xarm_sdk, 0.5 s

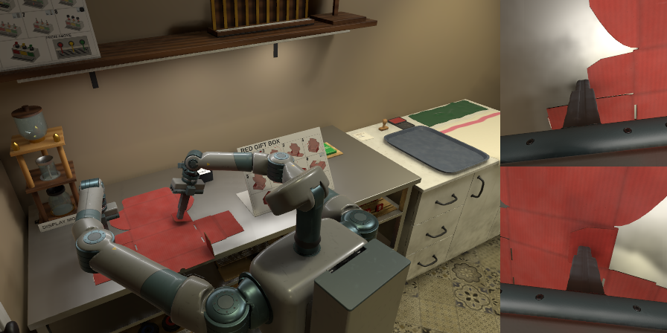R 744 41 892, 6 35 -93, -16 -92 -36, 0. L 794 331 872, 0 0 -100, -17 -99 0, 0. Base. Camera -422 518 1871, 69 -50 -52, -60 -80 -3
right.set_servo_cartesian([744.2, 40.9, 892.1, -159.2, 0.2, -9.8])
right.set_gripper_position(0)
left.set_servo_cartesian([794.3, 331.3, 872.0, -179.9, 0.0, -9.7])
left.set_gripper_position(0)
base.move(0.0, 0.0, 0.0)

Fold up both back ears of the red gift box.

right.set_servo_cartesian([745.4, 47.7, 875.2, -160.2, 0.2, -9.8])
right.set_gripper_position(1)
left.set_servo_cartesian([793.2, 325.8, 873.7, -180.0, 0.0, -9.7])
base.move(0.0, -0.1, 0.0)
